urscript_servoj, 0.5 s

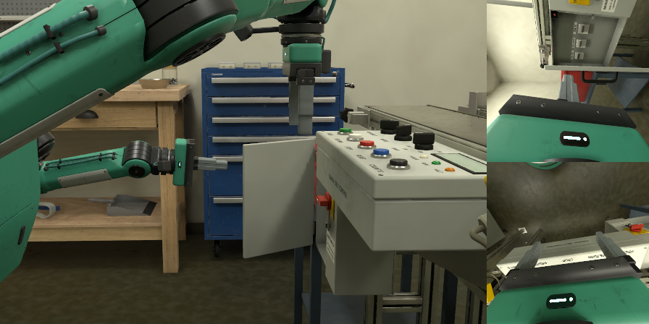R joints 119 0 -95 65 119 -98 66, 586 100 909, 0 0 -100, 0 100 0, 110. L joints -52 50 53 131 32 -20 119, 454 562 748, 99 9 -9, -10 11 -99, 0. Torso joints 306. Camera 476 -738 1005, 2 98 -19, 100 -2 0
servoj([2.0793, -0.0031, -1.6589, 1.1385, 2.0705, -1.7040, 1.1524]) # right
rq_move(0) # right
servoj([-0.9083, 0.8648, 0.9330, 2.2918, 0.5659, -0.3489, 2.0714]) # left
rq_move(255) # left
set_torso([0.306])

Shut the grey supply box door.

servoj([2.0817, -0.0028, -1.6576, 1.1373, 2.0715, -1.7062, 1.1518]) # right
servoj([-0.7469, 1.0151, 0.8082, 2.1277, 0.6033, -0.3376, 2.0696]) # left
rq_move(254) # left
set_torso([0.305])
